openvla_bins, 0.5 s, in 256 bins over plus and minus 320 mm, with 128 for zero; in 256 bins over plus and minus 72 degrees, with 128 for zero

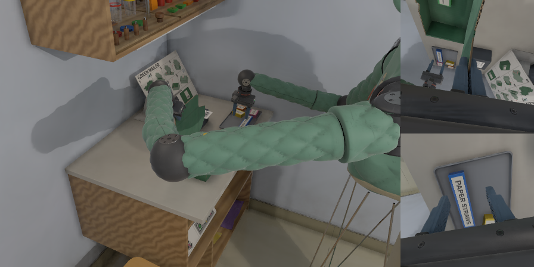R 209 -97 1894, -8 82 57, -91 -29 30, 58. L -94 -68 1525, 26 40 88, -89 -26 38, 2. Base. Camera 1048, 1 -84 -55

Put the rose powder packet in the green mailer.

157 109 171 125 129 121 134 128 128 128 128 128 128 1 128 128 128
